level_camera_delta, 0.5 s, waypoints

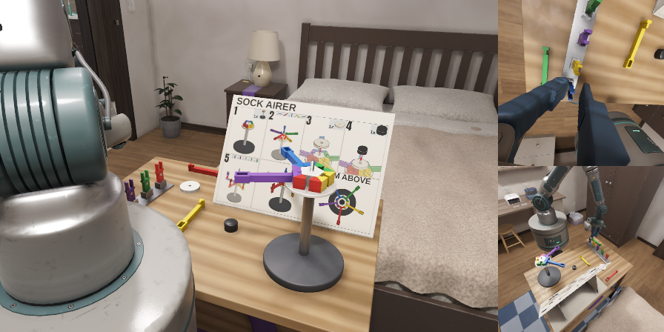R -337 416 754, 19 98 -10, 87 -22 -44, 23. Camera 543, 1 44 90, 100 -1 0

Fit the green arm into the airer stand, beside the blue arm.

R437570526500490500500
